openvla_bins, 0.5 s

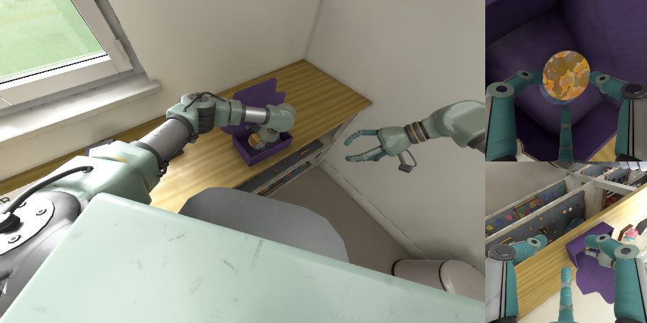R 393 -30 579, -56 31 77, -78 -51 -37, 62, tips 0 -39 147, 34 20 146, -34 19 146. L 89 -109 777, -20 17 97, -47 -88 6, 77, tips 0 46 147, 40 -23 147, -40 -24 147. Base. Head 15 59. Camera 664, 0 -51 -86

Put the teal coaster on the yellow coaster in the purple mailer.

128 128 128 128 128 128 112 128 128 128 128 128 128 128 128 128 131 111 91 128 128 128 138 128 128 128 128 128 128 128 128 128 128 128 128 128 128
